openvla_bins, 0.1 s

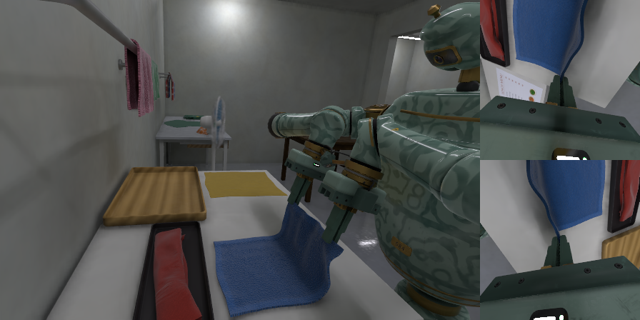R 140 102 655, -37 91 18, -90 -31 -31, 3. L 179 150 498, -36 92 17, 90 30 31, 3. Base. Camera 386, 6 -96 -26

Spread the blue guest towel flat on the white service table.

134 135 131 131 131 119 11 134 135 131 130 131 119 11 128 128 128
